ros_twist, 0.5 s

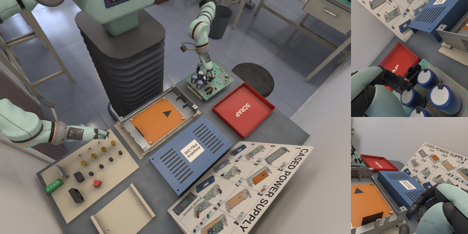R 380 -343 151, -12 49 -86, 83 52 18, 10, tips 14 23 90, 14 56 92, 5 37 62. L 381 174 74, 1 -1 -100, -100 5 -1, 61, tips 12 -2 105, 19 -77 108, 2 -75 105. Base. Camera 699 -352 731, -31 37 -88, 65 75 8

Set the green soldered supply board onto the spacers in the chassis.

right_twist: {linear: {x: 0.000, y: 0.000, z: 0.000}, angular: {x: 0.00, y: 0.00, z: 0.00}}
right_gripper: {position: 0.011}
right_thumb: {thumb_x: 0.000, thumb_y: 0.000, thumb_z: 0.000}
right_index: {index_x: 0.000, index_y: 0.000, index_z: 0.000}
right_middle: {middle_x: 0.000, middle_y: 0.000, middle_z: 0.000}
left_twist: {linear: {x: 0.001, y: -0.160, z: 0.057}, angular: {x: 0.00, y: 0.00, z: 0.00}}
left_gripper: {position: 0.046}
left_thumb: {thumb_x: 0.000, thumb_y: 0.000, thumb_z: 0.000}
left_index: {index_x: -0.002, index_y: 0.000, index_z: 0.000}
left_middle: {middle_x: 0.002, middle_y: 0.002, middle_z: 0.000}
cmd_vel: {linear: {x: 0.000, y: 0.000}, angular: {z: 0.000}}
